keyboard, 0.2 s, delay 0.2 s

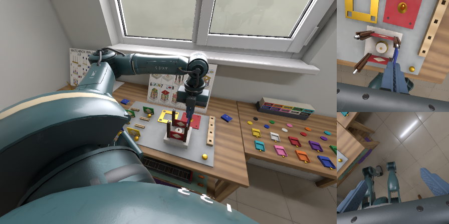R 386 147 -19, 0 100 0, 66 0 -75, 110. L 90 350 371, 0 100 0, 95 0 -32, 2. Base. Head 48 42. Camera 529, 0 67 74, 100 0 0

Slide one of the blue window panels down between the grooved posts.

L> d1 f33 q1 x2
